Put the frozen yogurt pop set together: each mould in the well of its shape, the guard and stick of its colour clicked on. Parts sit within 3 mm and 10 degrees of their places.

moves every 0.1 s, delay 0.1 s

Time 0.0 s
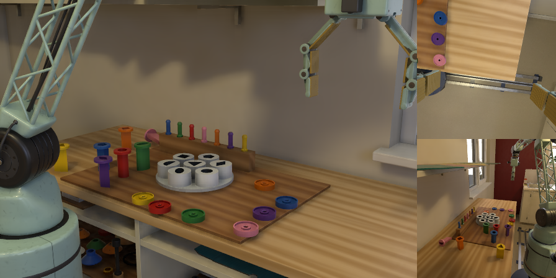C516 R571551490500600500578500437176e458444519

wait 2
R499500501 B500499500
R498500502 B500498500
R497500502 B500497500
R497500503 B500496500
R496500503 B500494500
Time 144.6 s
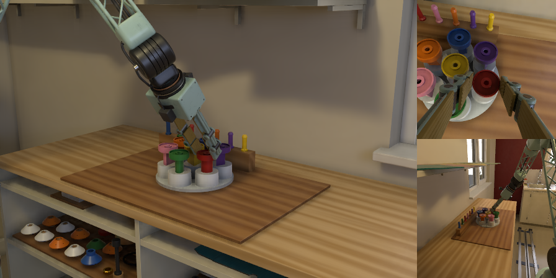C516 R497605594537582545577500437058e388451580

R500503502
R500498502
R500494501
hold
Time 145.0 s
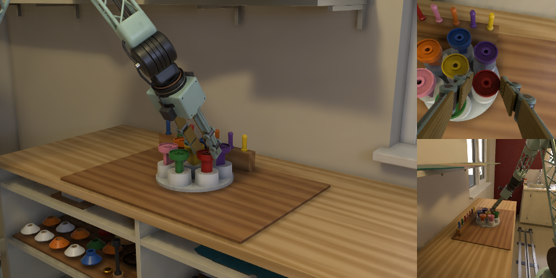C516 R497604595536583544577500437058e387451581

R500497500
hold
hold
R500502500
R500505500500500500510
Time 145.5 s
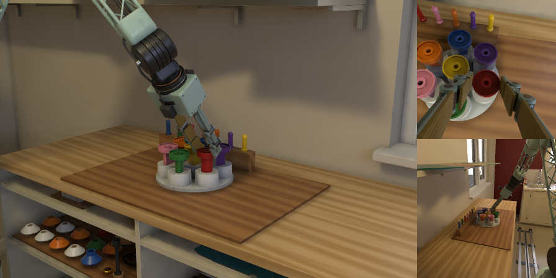C516 R497603595536583544577500437058e387450581

R500505500500500500506
hold
hold
R500499500
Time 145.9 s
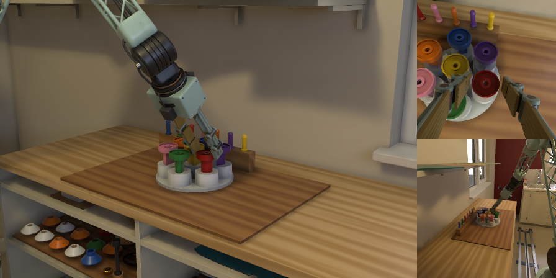C516 R497605595536583544577500437065e387451581

R500494500
R500487501
R497478508501499499500
R493473517501498499468
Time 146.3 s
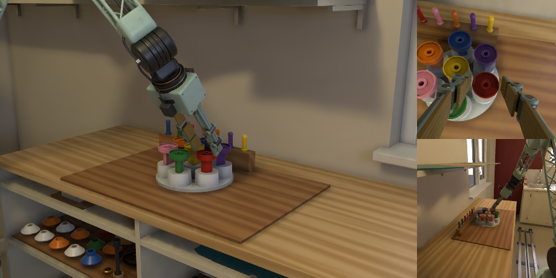C516 R497600596536582544578500437064e384449582

R488476530502497499500
R485483541503496498500
R482492548503495498500
R481497551504494498500
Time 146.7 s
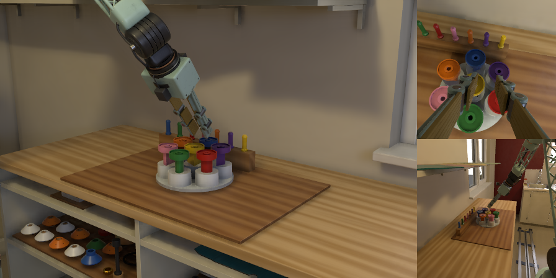C516 R491592611536580548580499441033e376444589

R481502551505494498500
R482504549505494498500
R481504549505493498500
R481505550505493498500
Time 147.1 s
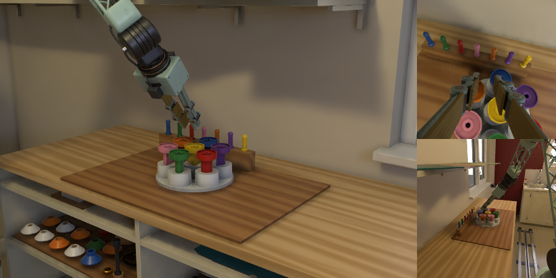C516 R483593631535577554585499447032e374442596

R481506550505494498500
R482506550505494498500
R483507550505493498500
R484510550505493499500
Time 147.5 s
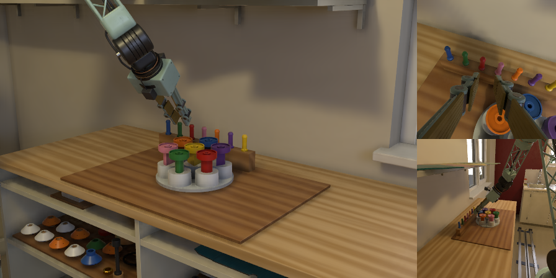C516 R476596652532573560589499454032e374442603

R486512547505495499500
R490515542504496499500
R496514529
R500513516
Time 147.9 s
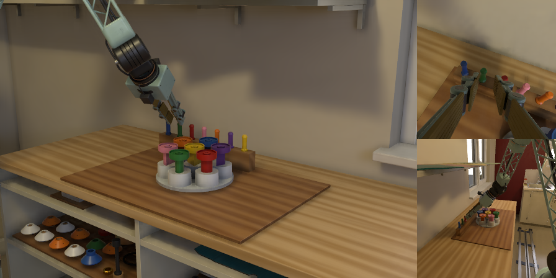C516 R471601669530570565591499459032e379444609

R501508505
hold
hold
hold
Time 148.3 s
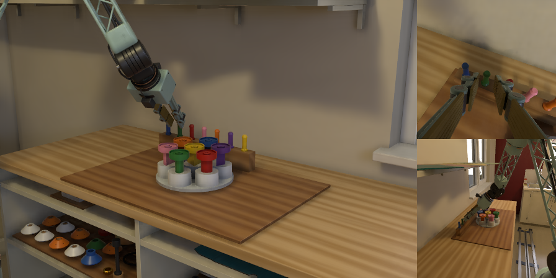C516 R472603670530570565591500459032e381446610

R501506504
R503512508501500501500
R505517511
R505517510
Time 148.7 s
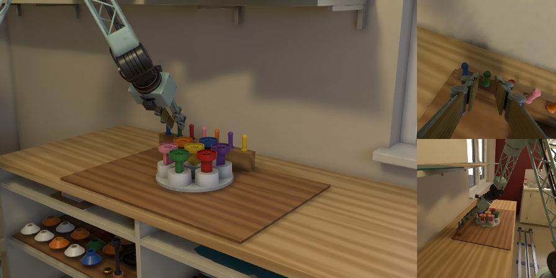C516 R473607673529569566591501459032e386448611

R503513509
R502510506
R501505503
hold
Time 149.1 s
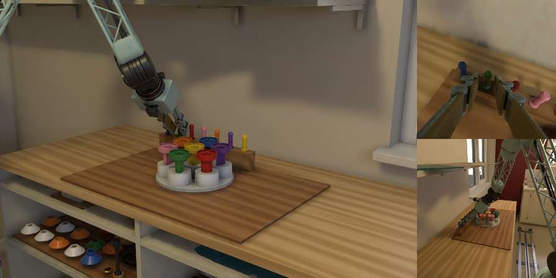C516 R474611676529569566591501459032e390451613

hold
R500500500500500500468
hold
hold
hold
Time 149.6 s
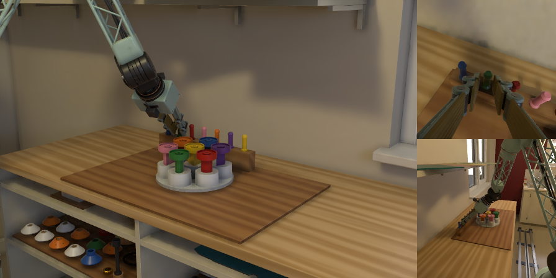C516 R474612676529569566591501459016e390451613

hold
hold
R500499500
R500493500
R500484500
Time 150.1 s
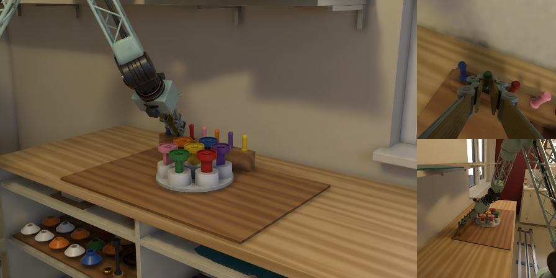C516 R474611676529569566591501459014e390450613

R500470499
R500460499
R500459499
R500465496500500500500
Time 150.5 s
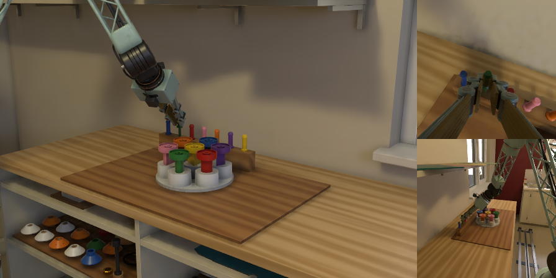C516 R474598675529569566591501459014e378444612

R501472483
R502475468
R502481456
R502486449
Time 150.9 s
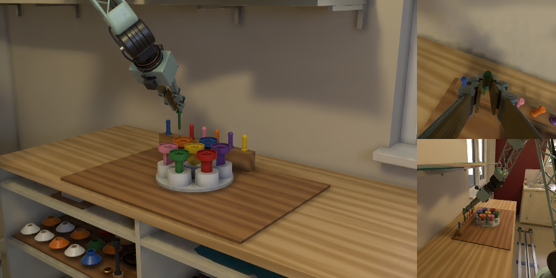C516 R474587667530569566591500459014e370440606

R502489446
R502491446
R502492445
R502493445
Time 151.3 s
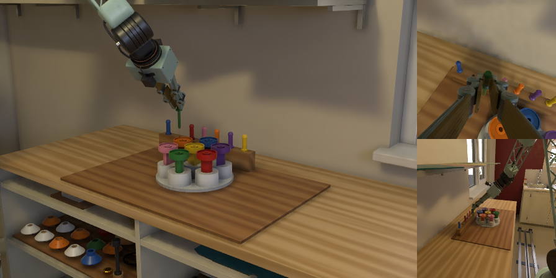C516 R475582645530569566591501459014e368439596

R503493445499500500500
R503494445
R502494445
R502495445
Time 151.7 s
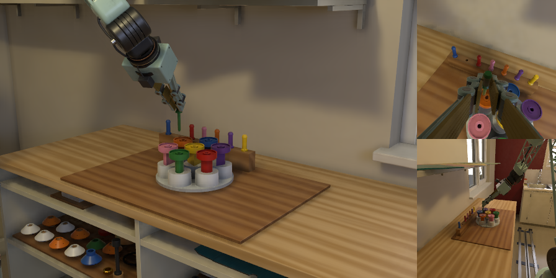C516 R476579622530569566591500459014e367440587

R502498445
R503501447
R503506456
R502511467
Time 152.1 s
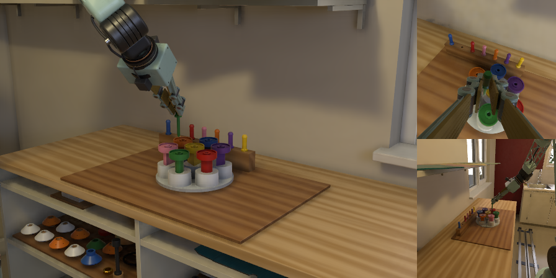C516 R477577600530569566591500459014e370442577

R502516483
R501515494
R501510500
hold
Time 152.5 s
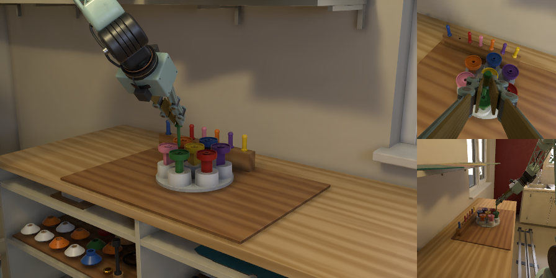C516 R477583594529569566591501459014e373445574

R499500500499500500500
hold
hold
R500502500
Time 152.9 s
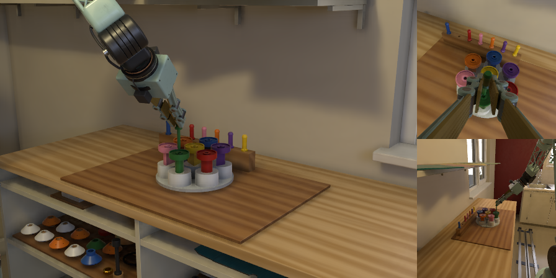C516 R477583594530569566591500459014e373445574

R500503500
R500506501
R500509501
R500513500499500500500
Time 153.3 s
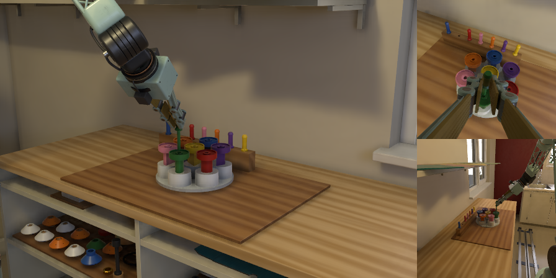C516 R477585594529569566591500459014e374445573

R500517499
R500523500
R500528500
R500526500
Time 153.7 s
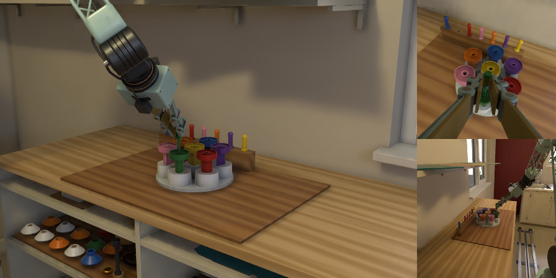C516 R477593594529570565591500459014e380449571

R500521500
R500516500
R500512500
R499510499
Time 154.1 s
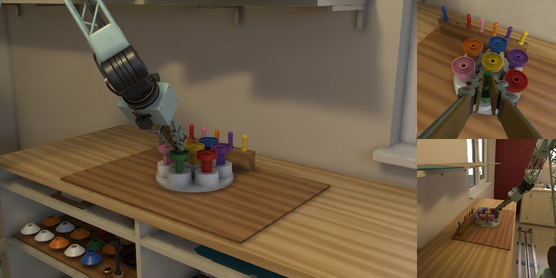C516 R477601594530569566591500459014e384451569

R500511500
R500511501
hold
R500507501
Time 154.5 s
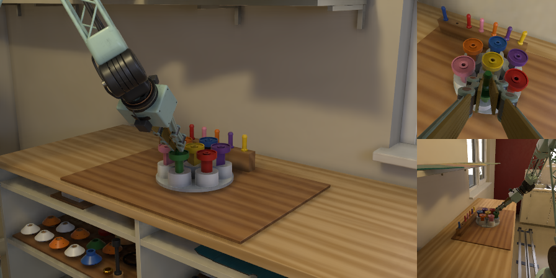C516 R477601594530568566591499459014e384452568

R500502501498500502500
R501498501
R500495501
hold
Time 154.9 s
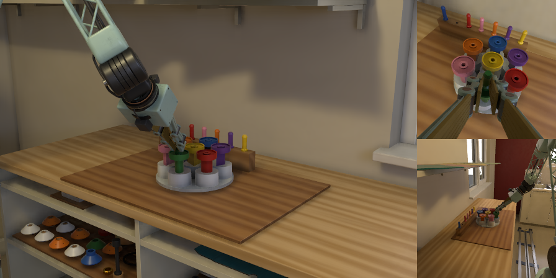C516 R477601594529570565591500459013e383451570

R500497500
hold
hold
hold
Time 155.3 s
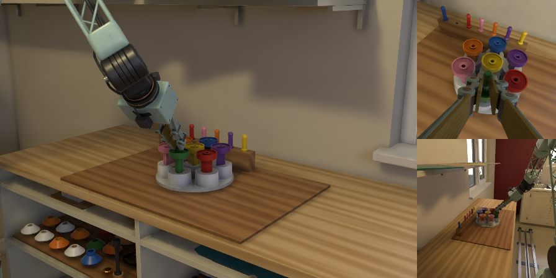C516 R477600594529570565591500459013e383450570

R499502500
R499504500500500500518
R500504500
hold
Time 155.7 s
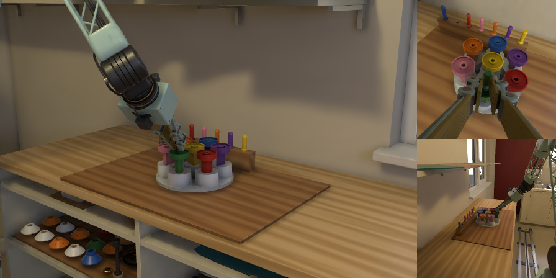C516 R477601594530570565591500459021e383451570

hold
R500499500
R500494500
R500487500
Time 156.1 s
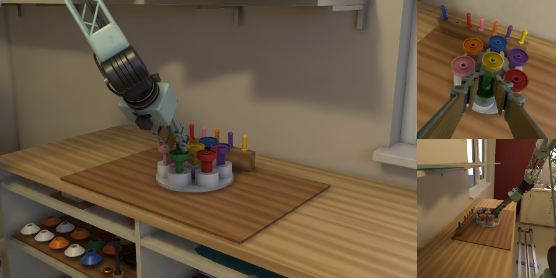C516 R477600594529570565591500459032e383451570

R500476500
R500468500
R500469504
R502476510
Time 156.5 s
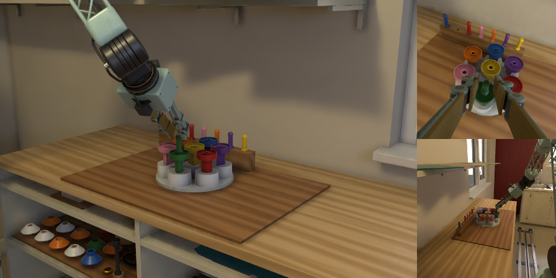C516 R477588594530570565591500459032e376446573

R506486524
R509493537
R512500546
R512505548
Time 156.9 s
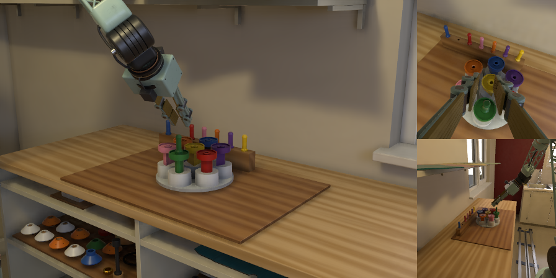C516 R481585607529571565591500459032e375444581

R512508550
R512511549
R512512548
R512514548
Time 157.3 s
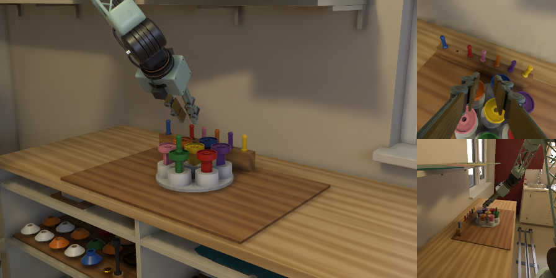C516 R486589628528571565591501459032e380445589

R512516547
R513520546
R512523541
R511524534
